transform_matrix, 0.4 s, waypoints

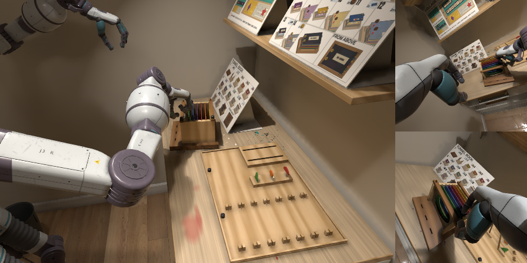R 765 104 181, 9 1 -100, 97 22 9, 11, tips 24 36 134, 26 81 135, 8 54 93. L 588 393 463, 11 -1 -99, -99 11 -11, 30, tips 21 -33 153, 30 -83 155, 6 -83 155. Base. Camera 408 -855 746, 34 77 -54, 90 -44 -5
right matrix: -0.218 0.972 0.089 0.765 0.976 0.218 0.012 0.104 -0.008 0.089 -0.996 0.181; gripper: 0.011; thumb: 0.024 0.036 0.134; index: 0.026 0.081 0.135; middle: 0.008 0.054 0.093
left matrix: -0.114 -0.987 0.111 0.588 -0.993 0.114 -0.008 0.393 -0.004 -0.111 -0.994 0.463; gripper: 0.030; thumb: 0.021 -0.033 0.153; index: 0.030 -0.083 0.155; middle: 0.006 -0.083 0.155
base: 0.000 0.000 0.000

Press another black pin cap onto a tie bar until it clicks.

right matrix: -0.217 0.972 0.092 0.766 0.976 0.217 0.009 0.103 -0.011 0.092 -0.996 0.181; thumb: 0.024 0.036 0.133
left matrix: -0.114 -0.987 0.111 0.588 -0.993 0.114 -0.008 0.393 -0.004 -0.111 -0.994 0.462
